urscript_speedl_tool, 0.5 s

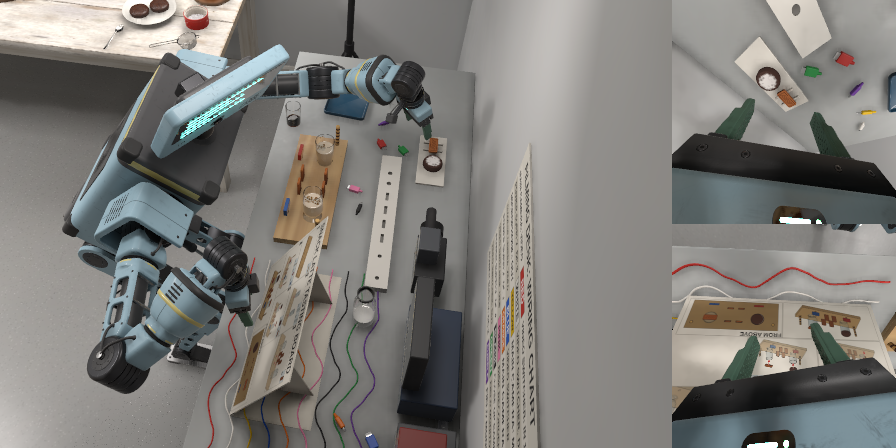R -173 1341 747, 13 99 0, -11 1 99, 72. L 269 1326 1332, 26 95 16, -52 0 85, 78. Base. Camera 1492, 2 80 59, 100 -2 0

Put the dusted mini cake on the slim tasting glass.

speedl(in_tool([0.000, 0.000, 0.000, 0.00, 0.00, 0.00]), a=5) # right
rq_move(88) # right
speedl(in_tool([0.001, -0.018, 0.045, 0.00, 0.00, 0.00]), a=5) # left
rq_move(73) # left
set_base([0.000, 0.000, 0.000])
